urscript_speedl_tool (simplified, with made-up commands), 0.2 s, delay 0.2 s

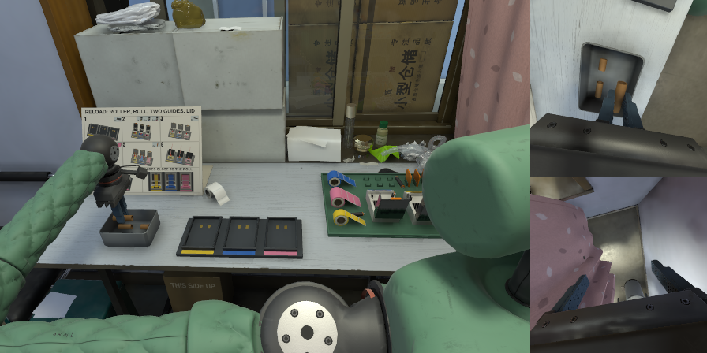R 842 449 922, 0 100 0, 100 0 -6, 110. L -428 634 773, 0 100 0, -6 0 -100, 15. Base. Camera 726, -2 56 83, 100 4 0

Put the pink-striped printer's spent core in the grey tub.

right: speedl(in_tool([0.000, 0.000, 0.000, 0.00, 0.00, 0.00]), a=5)
right: rq_move(0)
left: speedl(in_tool([-0.001, -0.002, 0.004, 0.00, 0.00, 0.00]), a=5)
left: rq_move(231)
set_base([0.000, 0.000, 0.00])
